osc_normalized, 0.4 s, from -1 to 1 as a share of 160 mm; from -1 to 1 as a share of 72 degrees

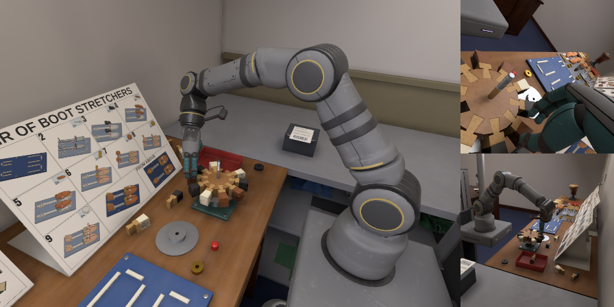R 477 -19 106, 0 0 -100, -31 95 0, 23, tips 12 21 105, 20 57 105, 5 57 105. Base. Camera 209 430 486, 30 -80 -53, -92 -38 6

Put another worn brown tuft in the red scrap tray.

[0.001, 0.003, -0.081, 0.000, 0.000, 0.003, 0.70, -0.001, 0.030, 0.000, 0.000, -0.043, 0.000, 0.000, -0.036, 0.000, 0.000, 0.000, 0.000]
